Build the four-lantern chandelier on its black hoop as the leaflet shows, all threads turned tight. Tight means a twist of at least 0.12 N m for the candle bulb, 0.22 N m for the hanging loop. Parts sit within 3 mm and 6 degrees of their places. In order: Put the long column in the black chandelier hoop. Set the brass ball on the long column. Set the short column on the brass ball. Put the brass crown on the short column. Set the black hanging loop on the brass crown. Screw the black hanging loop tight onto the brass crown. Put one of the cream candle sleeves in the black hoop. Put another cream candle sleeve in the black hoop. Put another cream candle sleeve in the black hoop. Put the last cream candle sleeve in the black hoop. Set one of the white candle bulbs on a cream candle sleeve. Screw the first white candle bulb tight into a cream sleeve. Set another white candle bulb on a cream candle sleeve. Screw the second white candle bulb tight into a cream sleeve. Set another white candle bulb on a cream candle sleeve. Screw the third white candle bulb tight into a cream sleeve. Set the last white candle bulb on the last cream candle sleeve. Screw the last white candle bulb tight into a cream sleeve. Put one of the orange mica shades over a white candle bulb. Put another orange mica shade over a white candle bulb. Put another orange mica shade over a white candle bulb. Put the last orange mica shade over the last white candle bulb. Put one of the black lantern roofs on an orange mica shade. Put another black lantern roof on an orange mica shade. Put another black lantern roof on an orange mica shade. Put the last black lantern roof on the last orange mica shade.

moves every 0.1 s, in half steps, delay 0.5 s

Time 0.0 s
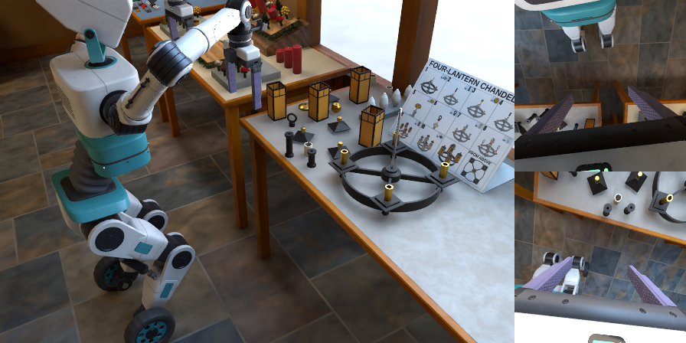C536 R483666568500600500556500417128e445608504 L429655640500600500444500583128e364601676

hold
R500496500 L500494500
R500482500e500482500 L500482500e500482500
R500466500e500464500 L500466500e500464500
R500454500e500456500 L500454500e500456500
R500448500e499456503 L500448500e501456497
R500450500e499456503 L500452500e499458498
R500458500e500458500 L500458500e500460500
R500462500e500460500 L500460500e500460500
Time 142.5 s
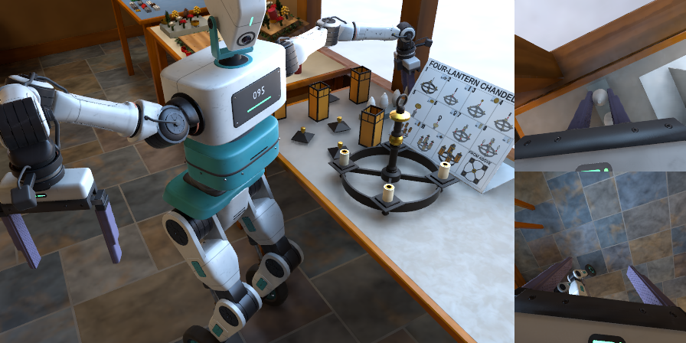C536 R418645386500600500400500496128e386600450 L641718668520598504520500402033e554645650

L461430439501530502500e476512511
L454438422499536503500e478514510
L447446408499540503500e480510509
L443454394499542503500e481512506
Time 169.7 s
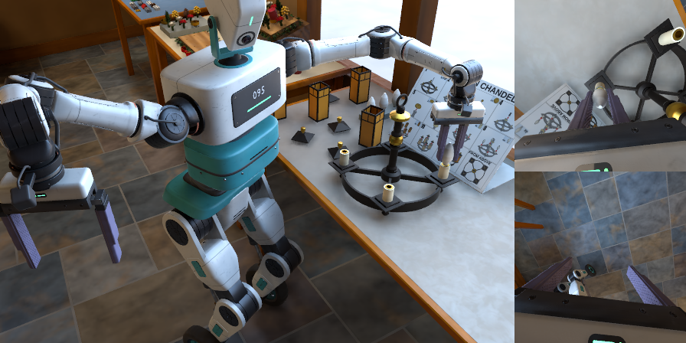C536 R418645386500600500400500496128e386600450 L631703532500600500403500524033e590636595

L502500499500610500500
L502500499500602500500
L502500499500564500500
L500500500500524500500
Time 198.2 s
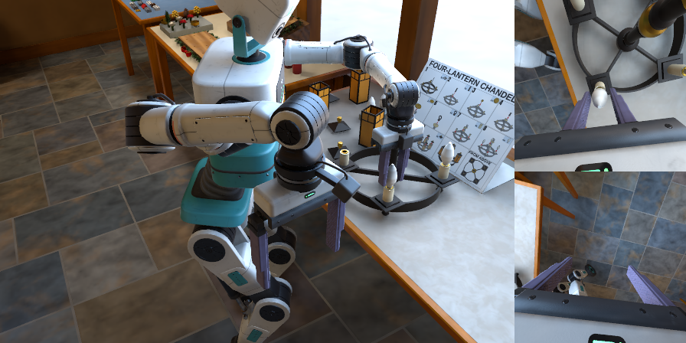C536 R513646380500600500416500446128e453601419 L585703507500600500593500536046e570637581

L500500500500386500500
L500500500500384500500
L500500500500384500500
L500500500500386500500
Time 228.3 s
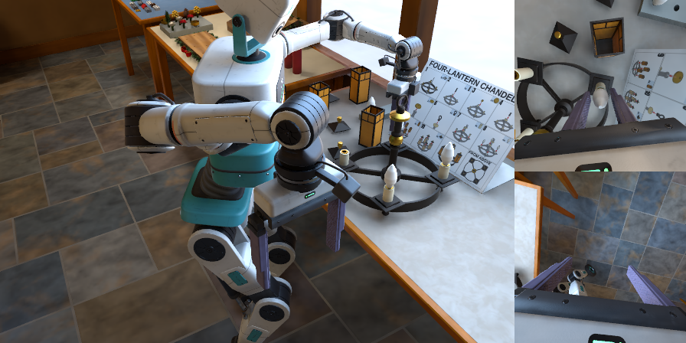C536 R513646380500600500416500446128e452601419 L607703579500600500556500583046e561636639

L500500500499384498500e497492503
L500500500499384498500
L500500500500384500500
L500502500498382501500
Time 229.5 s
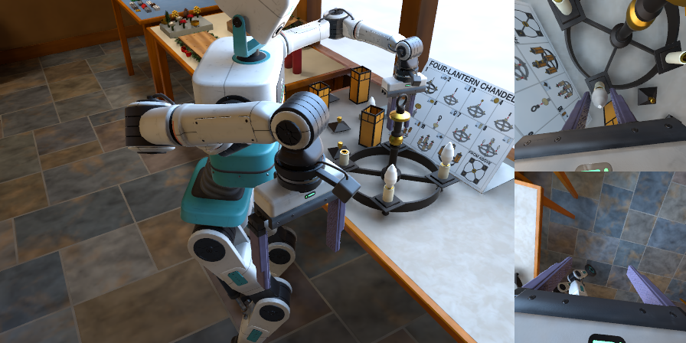C536 R513646380500600500416500446128e453601419 L607703579500600500410500456046e561634639

L500500500500384500500
L500500500500384500460
L500500500500384500460
L500500500500392500460
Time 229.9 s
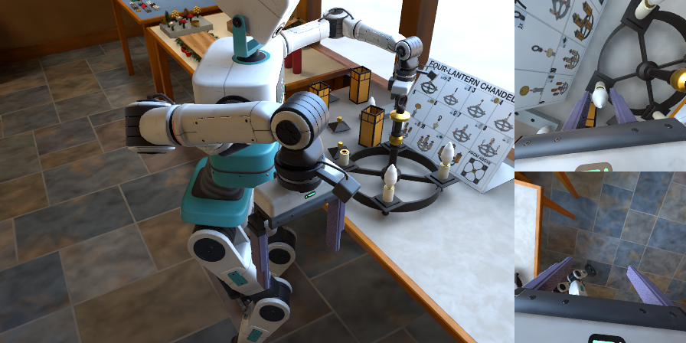C536 R513645380500600500416500446128e453601419 L607703579500600500477500403046e561634639

L500500500500432500500
L500500500500476500460
L500500500500496500490
L500500500500500500490
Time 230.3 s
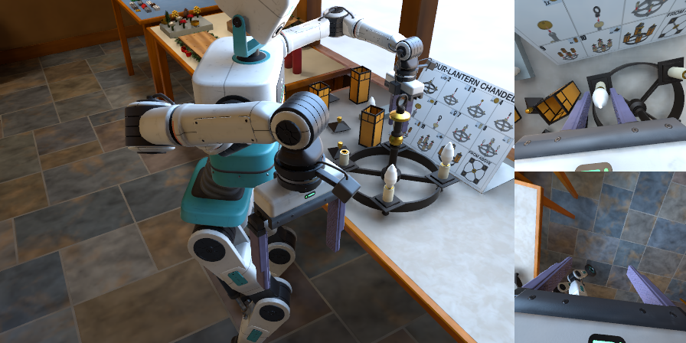C536 R513645380500600500416500446128e452601419 L607703579500600500560500420046e561633639

L500500500500500500490
hold
hold
hold
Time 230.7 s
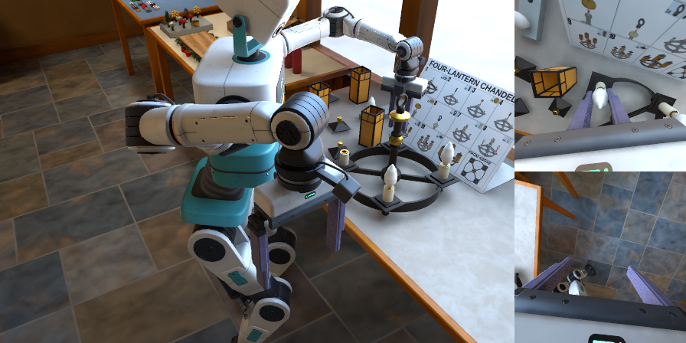C536 R513645380500600500416500446128e452601419 L607703579500600500582500442033e561633639

hold
L500500500500548500500
L500500500500596500500
L500500500500614500500e497498503
L500500500500614500500
L500500500500614500500
L500500500500614500500
L500500500500614500500
L500500500500614500500
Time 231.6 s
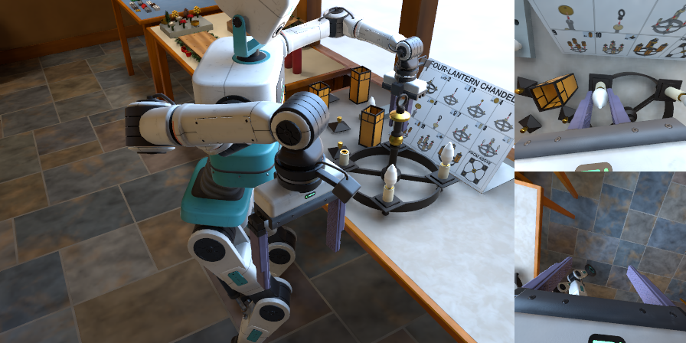C536 R513645380500600500416500446128e452601419 L607703579500600500547500412033e561633639

L500500500500614500500
L500500500500616500500e500498500
L500500500500616500500
L500500500500614500500
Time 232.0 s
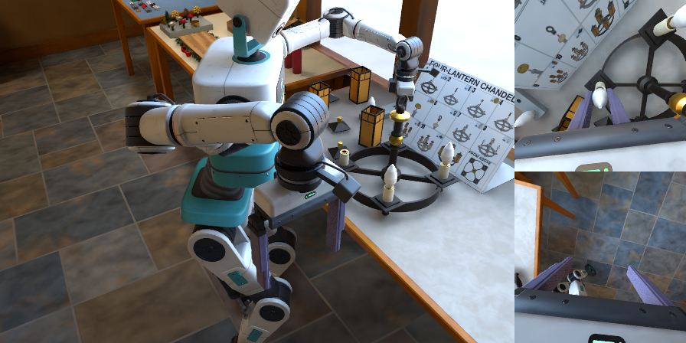C536 R513645380500600500416500446128e452601419 L607703579500600500464500407033e561634639

L500500500500614500500
L500500500500614500500
L500500500502614499500
L500500500502614499500e501496497
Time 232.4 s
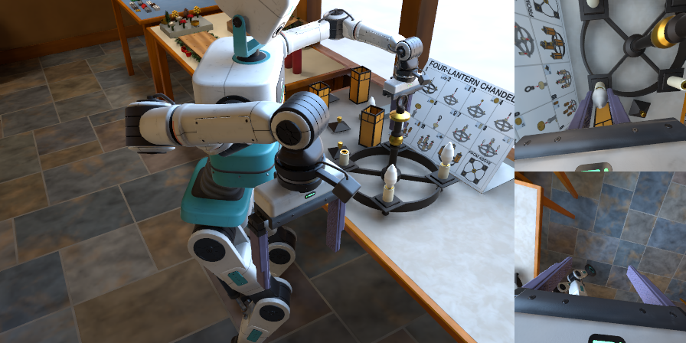C536 R513645380500600500416500446128e452600419 L607703579500600500405500467033e561635639

L500500500500614500500
L498500501500614500500
L498500501500616500500
L498500501500608500500
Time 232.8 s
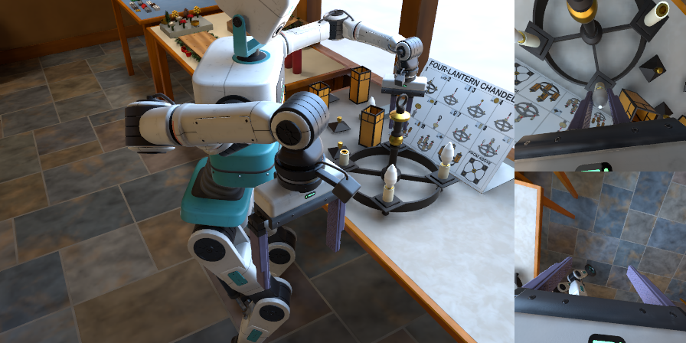C536 R513645380500600500416500446128e452600419 L607703579500600500414500550033e561636639

L498500501502570499490
L500500500502528499490
L500500500500510500490
hold
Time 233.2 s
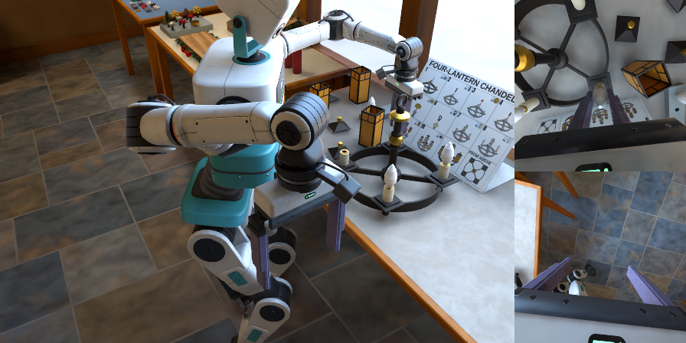C536 R513646380500600500416500446128e453601419 L607703579500600500481500598034e561636639

hold
hold
hold
hold
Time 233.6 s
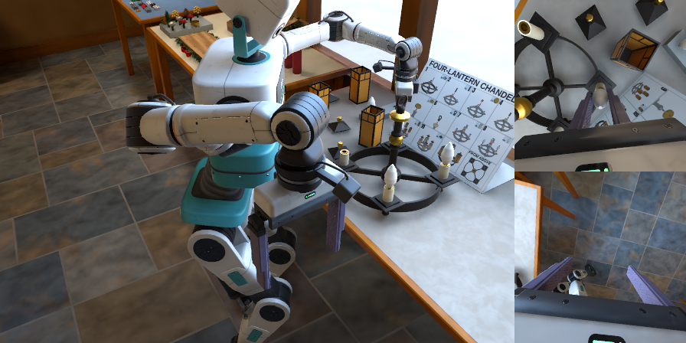C536 R513645380500600500416500446128e453601419 L607703579500600500521500598033e561637639

hold
L500500500500502500522
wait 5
L500488500
L500468500
L501446502500496500500
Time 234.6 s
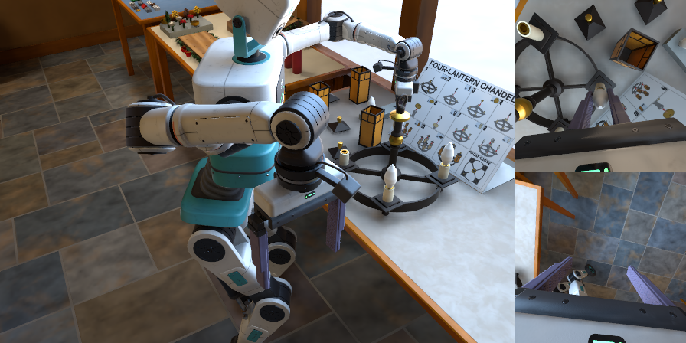C536 R513645380500600500416500446128e453601419 L607703579500600500522500598047e561637639

L498432505501484502500e498464496
L498428514500470500500
L497432528500454500500
L495448551500438500493
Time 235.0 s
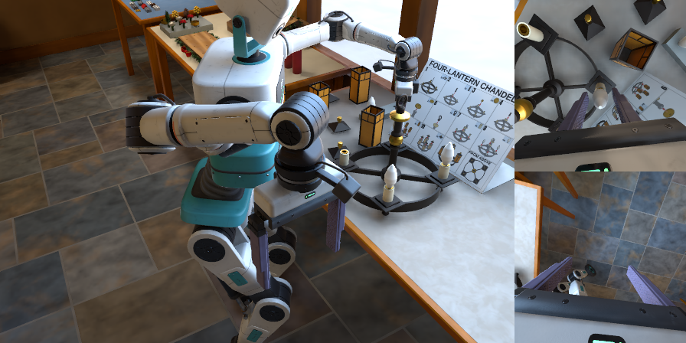C536 R513645380500600500416500446128e453601419 L607701579500600500522500597055e561636639

L494472573500424500500
L489498593500412500500
L488520609501404502500
L488536620501400502500
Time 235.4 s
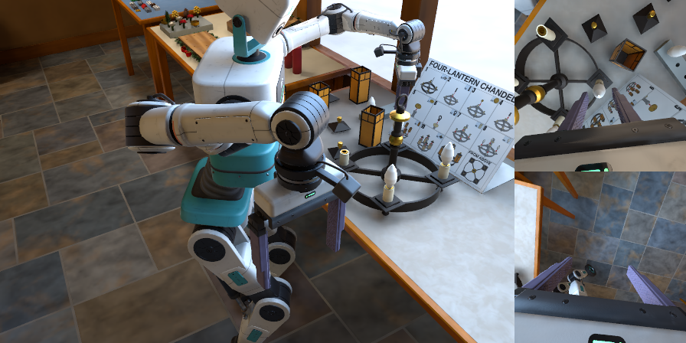C536 R513646380500600500416500446128e452601419 L606687582500600500506500600055e559629640

L487548622500402500500e434520563
L487554620500406500500
L488556618500408500500
L488558609500412500500
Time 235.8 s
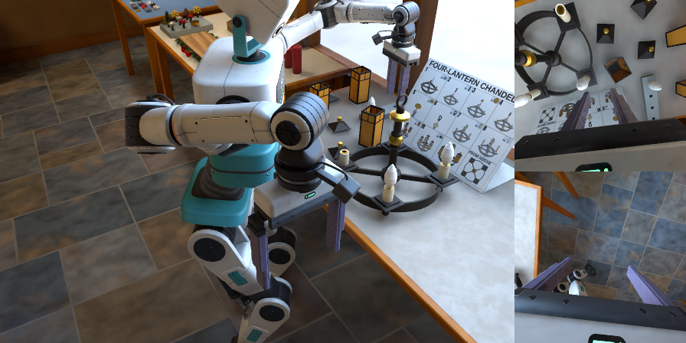C536 R513646380500600500416500446128e452601419 L605682599501600500448500585048e550630652

L489554597500420500500
L493544576502436499500
L495528551502458499500
L496514526500478500500
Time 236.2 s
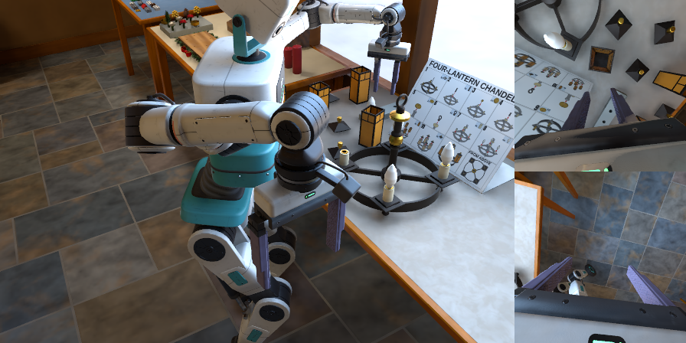C536 R512645380500600500416500446128e452600419 L602693625500600500404500528048e536635664

L500506509500492500500
hold
hold
hold
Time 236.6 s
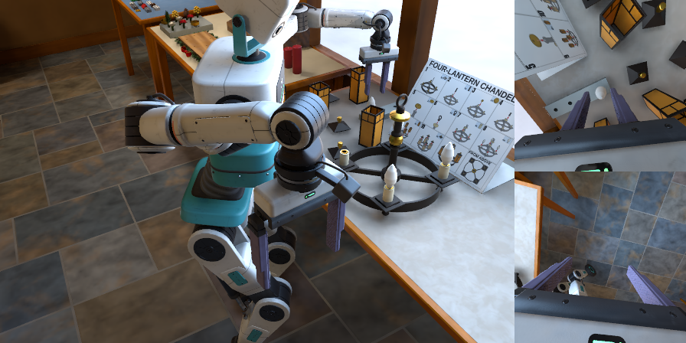C536 R513645380500600500416500446128e452600419 L600704644500600500403500474048e528638669

hold
L499522498
L499546498
L498560501500498500500
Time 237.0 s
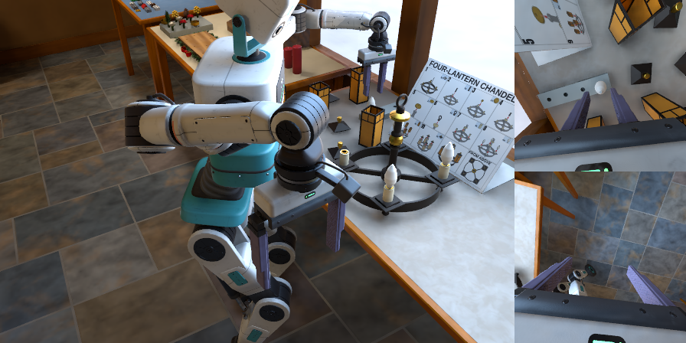C536 R513646380500600500416500446128e452600419 L600705647500600500405500468048e528639669

L501560502
L500552500
L500540500500500500460
L498524501500500500460
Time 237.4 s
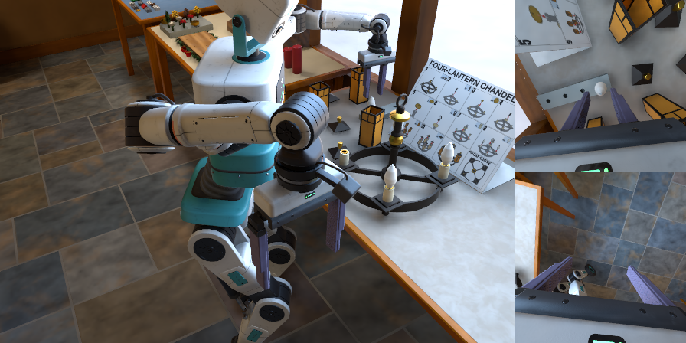C536 R513646380500600500416500446128e452600419 L599710646500600500405500468048e528640669

L500508500500500500460
hold
L500500500500500500467
hold
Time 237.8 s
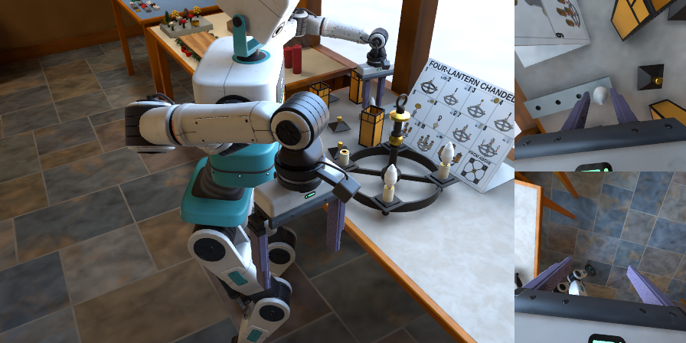C536 R513645380500600500416500446128e452600419 L600721646500600500406500467048e529642669

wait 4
L500484500
L499470498
L497466497500494500500
L491470495500484500500
L475472483500470500500
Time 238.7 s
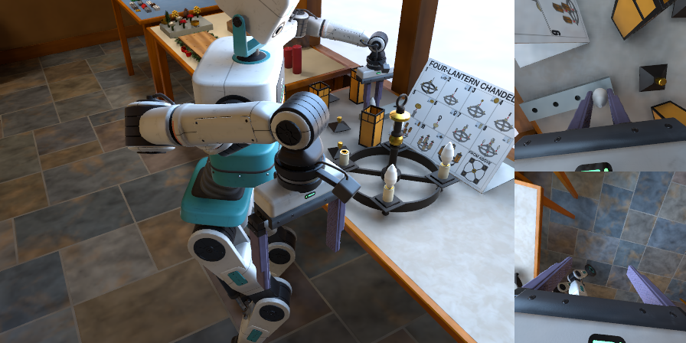C536 R513645380500600500416500446128e452600419 L599722646500600500405500467033e529642669

L456472467500458500500
L438468451500448500500
L425466437498442501500
L421462422498438501500
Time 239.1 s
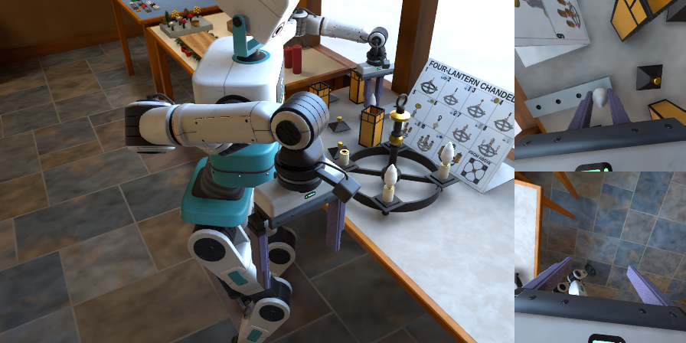C536 R513646380500600500416500446128e452600419 L599717646500600500407500464033e527641669

L417460410499436503500
L424458401499436503500
L433458392499436503500e532482488
L448458385499436503500e562474476
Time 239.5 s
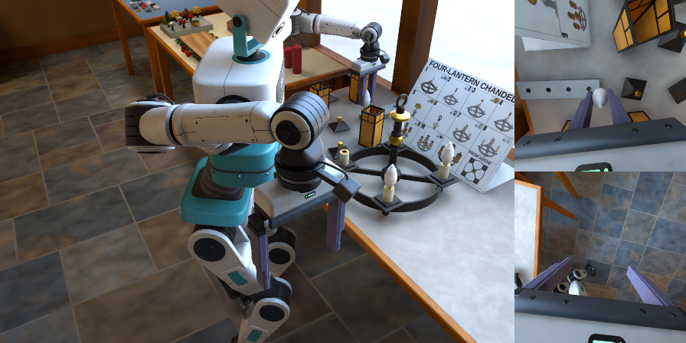C536 R513645380500600500416500446128e452600419 L588710638501600501424501435033e520641672

L463458380498436501500e583464460
L476460375496436502500
L488464372496436502500
L500472368499436503500
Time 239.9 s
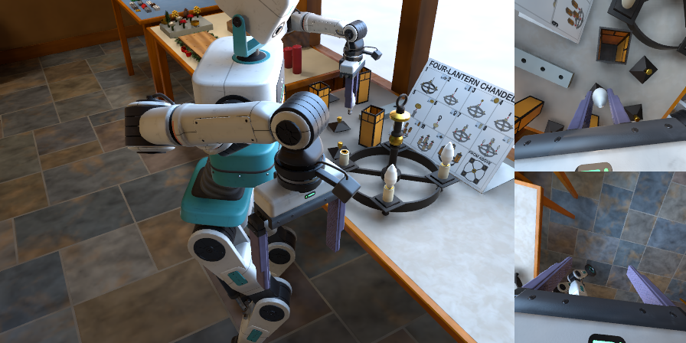C536 R513645380500600500416500446128e452600419 L571701618501600501463501407033e521639672

L507480365498436501500e598454392
L509492366497434499500
L512504372497432499500
L511520385497434499500
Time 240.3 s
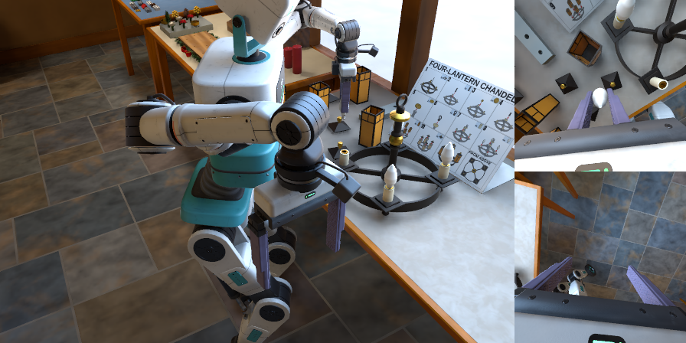C536 R513645380500600500416500446128e453601419 L564692592501600501510501401033e542630660

L509530404497442499500
L504528432497458499500
L501520460497474499500
L501512484
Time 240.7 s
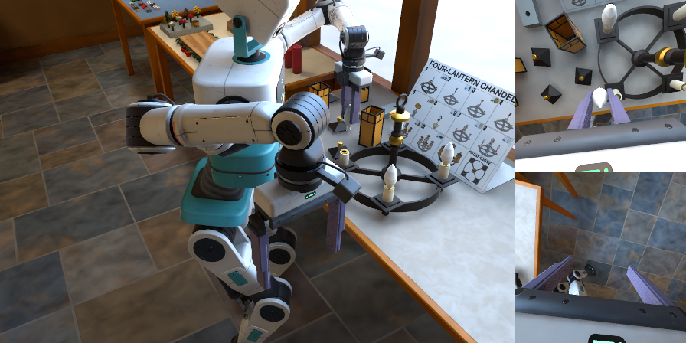C536 R513646380500600500416500446128e453601419 L565689564500600501556501417033e561622634

L502504495498498501500
L499500498498500501500
hold
hold
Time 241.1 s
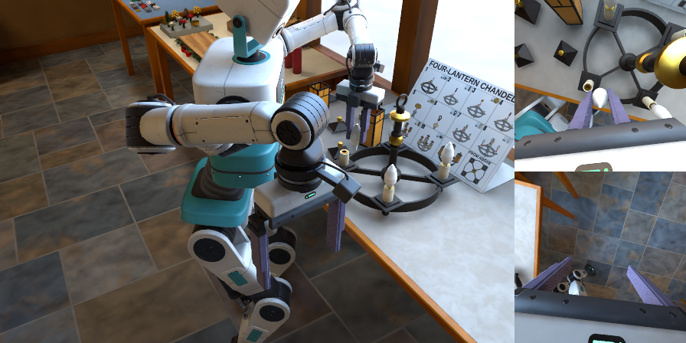C536 R513646380500600500416500446128e453601419 L567694546500600501583501444033e567622619

L493500514
L484500527
L474500538
L470502545
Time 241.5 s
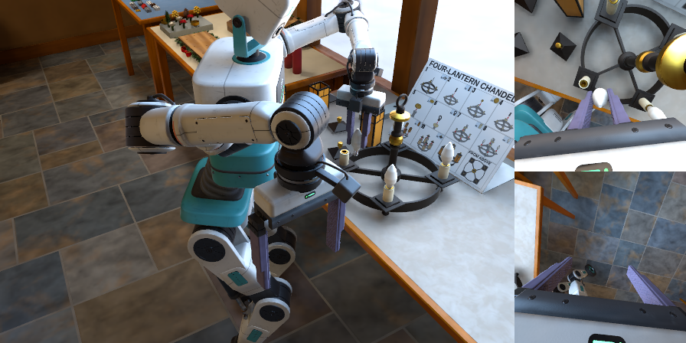C536 R513645380500600500416500446128e453601419 L567695544500600500584500446033e567622619

L476508535
L487512519
L494512507
L498510501
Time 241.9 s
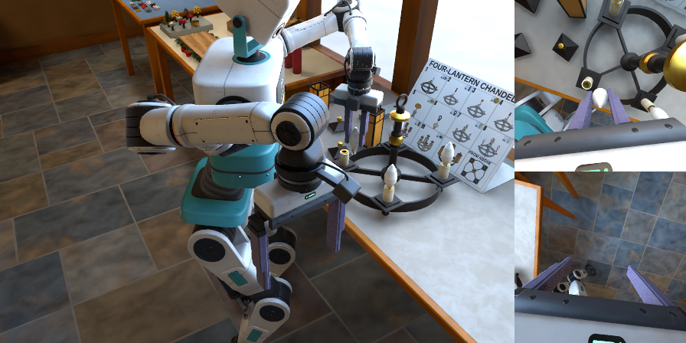C536 R513645380500600500416500446128e453601419 L564695548500600500584499446033e565622625

L500510500
L500512500
hold
L500502500
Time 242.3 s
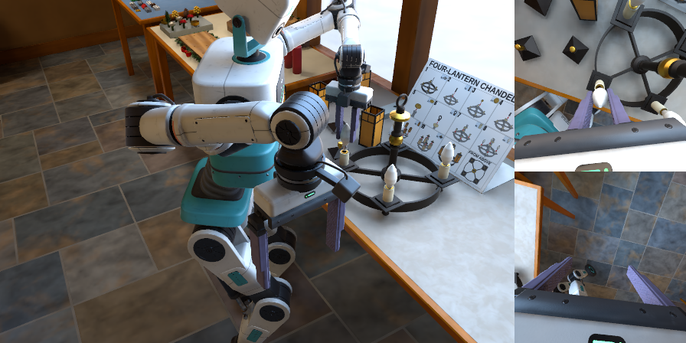C536 R513645380500600500416500446128e453601419 L560697555500600500584500446033e564624629

hold
hold
L500506500
L500512500500508500500e501498497
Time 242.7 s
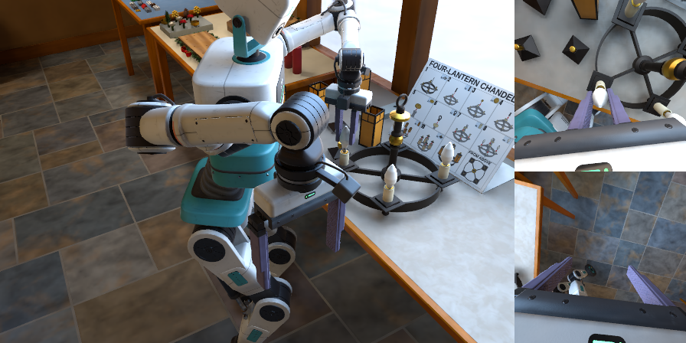C536 R513646380500600500416500446128e453601419 L560699555500600500584500446033e564625629

L500510500500548500500
L500504500500590500500
L500504500500610500500
L500504500500614500500
L500504500500616500500
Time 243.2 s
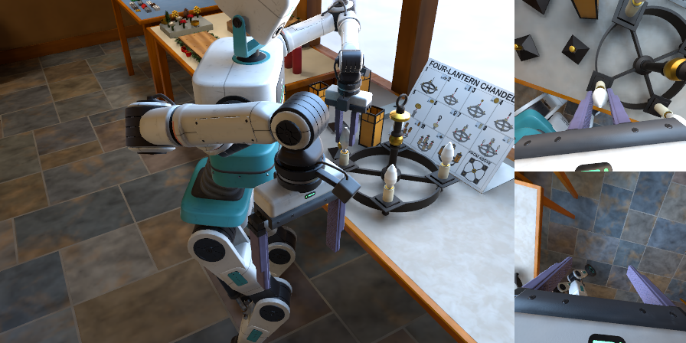C536 R513645380500600500416500446128e452601419 L560701555500600500583500444033e564625629

L500504500500616500500e501508497
L500504500500616500500
L500504500500616500500
L500504500500616500500
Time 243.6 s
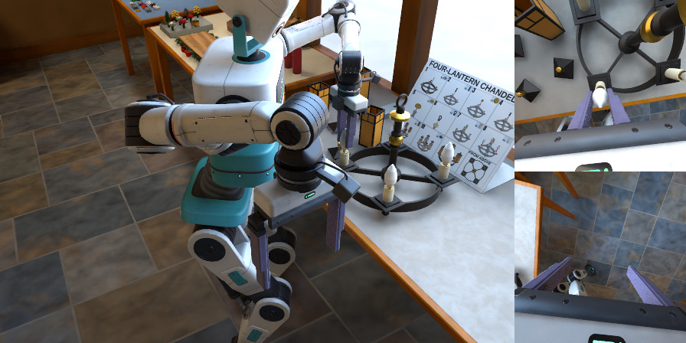C536 R513645380500600500416500446128e452600419 L560701555500600500523500403033e565627629

L500504500500616500500
L500504500500614500500e501506502
L500504500500614500500
L500504500502616499500
